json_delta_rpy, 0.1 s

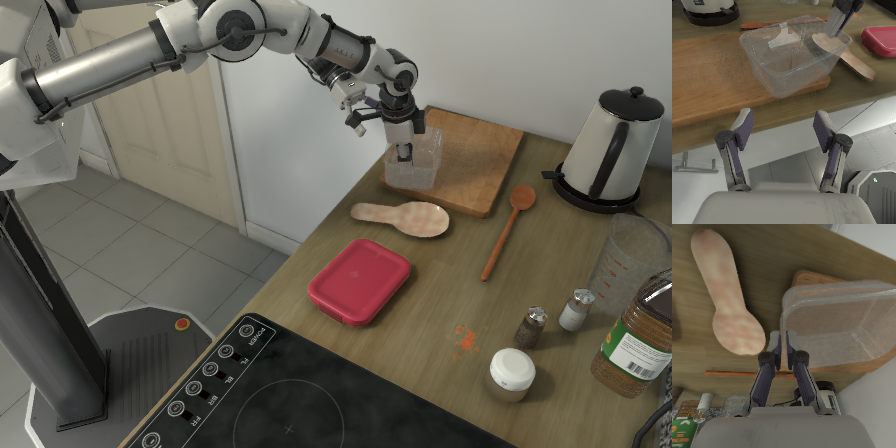R 766 -156 992, 22 0 -98, 47 88 11, 6. L 769 51 966, 37 -80 -47, -91 -43 0, 76. Camera 385 -929 1609, 21 70 -68, 96 -28 0

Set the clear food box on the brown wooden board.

{"right": {"grip": 0.28}}
